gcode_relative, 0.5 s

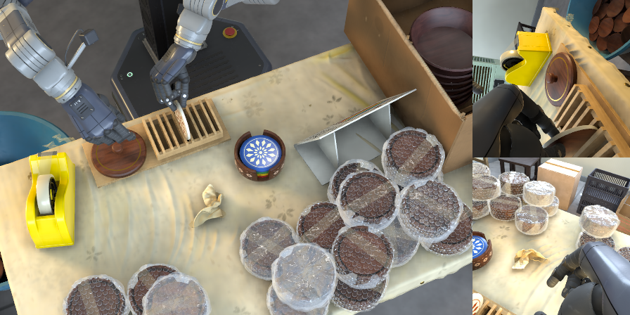R 547 -357 181, -2 46 -89, 100 4 0, 19, tips 15 23 125, 15 71 126, 6 43 75, -10 41 66, -21 39 59. L 486 -222 89, 53 -4 -85, 8 100 0, 0, tips 15 -35 124, 16 -56 126, 6 -43 74, -10 -40 66, -21 -39 60. Camera 1364 -508 1408, -46 22 -86, 46 89 -2

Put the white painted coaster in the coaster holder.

T1 G91 G1 X0.0 Y0.0 Z0.0 A0.0 B0.0 C0.0 S19.1
T2 G91 G1 X0.3 Y0.4 Z18.5
T2 M100 (thumb) 1.0 -9.3 -3.5
T2 M100 (index) 1.8 9.6 -4.1
T2 M100 (middle) 1.0 0.0 -3.1
T2 M100 (ring) 0.0 0.0 -3.1
T2 M100 (little) -0.1 0.1 -2.5
